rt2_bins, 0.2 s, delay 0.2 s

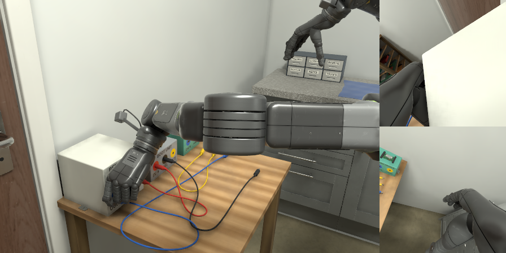R 432 -56 304, 0 0 -100, 100 0 0, 96, tips 15 -12 123, 21 106 124, 4 106 125, -13 107 122, -28 104 102. L 493 568 33, 10 12 -99, 36 -93 -8, 4, tips 15 -34 106, 18 -60 109, 7 -45 63, -10 -43 56, -22 -41 51. Base. Camera -91 867 501, 69 -61 -39, -66 -75 1

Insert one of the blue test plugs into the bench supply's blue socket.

0 128 128 128 128 128 128 0 128 128 128 128 128 128 128 128 128 128 128 128 128 128 128 127 129 128 128 129 127 255 126 137 137 125 119 138 128 128 128 128 128 128 128 128 128 128 128 128
